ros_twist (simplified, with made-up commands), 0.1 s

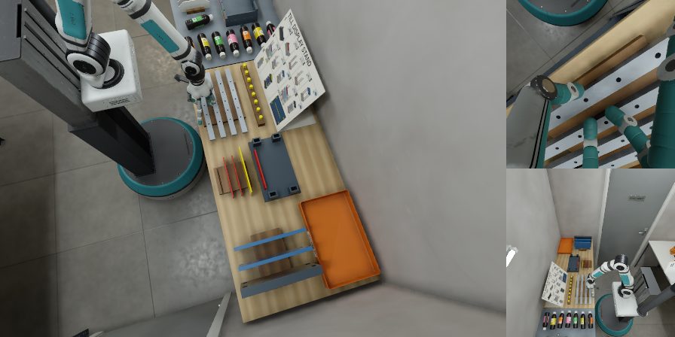R 405 -106 47, 1 0 -100, 100 0 1, 37, tips 0 -26 147, 112 -36 130, 16 21 146, -16 21 146, -113 -37 129. Base. Camera 426 -776 1026, 11 29 -95, 96 -26 3

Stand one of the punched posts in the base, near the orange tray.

twist: {linear: {x: 0.002, y: 0.005, z: -0.061}, angular: {x: 0.00, y: 0.00, z: 0.00}}
gripper: {position: 0.037}
thumb: {thumb_x: 0.000, thumb_y: 0.000, thumb_z: 0.000}
index: {index_x: 0.000, index_y: 0.000, index_z: 0.000}
middle: {middle_x: 0.000, middle_y: 0.000, middle_z: 0.000}
ring: {ring_x: 0.000, ring_y: 0.000, ring_z: 0.000}
little: {little_x: 0.000, little_y: 0.000, little_z: 0.000}
cmd_vel: {linear: {x: 0.000, y: 0.000}, angular: {z: 0.00}}
